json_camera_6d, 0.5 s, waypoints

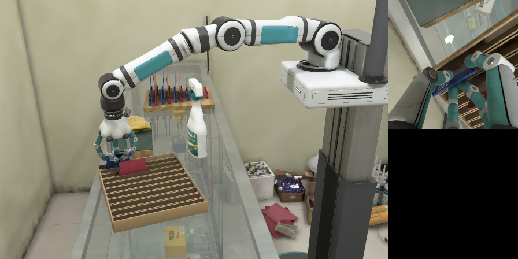R -258 90 1362, 0 88 47, 34 44 -83, 15, tips 0 -14 147, 42 -14 147, 10 13 146, -10 13 147, -43 -14 147. Base. Camera 696, -2 -92 -40
{"arm": {"position": [-0.258, 0.090, 1.362], "rotation": [0.942, -0.157, 0.297, 0.336, 0.439, -0.833], "gripper": 0.015, "thumb": [0.000, -0.014, 0.147], "index": [0.042, -0.014, 0.147], "middle": [0.010, 0.013, 0.146], "ring": [-0.010, 0.013, 0.147], "little": [-0.043, -0.014, 0.147]}, "base": [0.000, 0.000, 0.000]}

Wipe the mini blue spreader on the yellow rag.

{"arm": {"position": [-0.258, 0.092, 1.363], "rotation": [0.942, -0.159, 0.296, 0.336, 0.435, -0.835], "gripper": 0.005, "thumb": [0.000, -0.006, 0.146], "index": [0.034, -0.011, 0.148], "middle": [0.006, 0.008, 0.146], "ring": [-0.006, 0.008, 0.147], "little": [-0.034, -0.011, 0.147]}, "base": [0.000, 0.000, 0.000]}
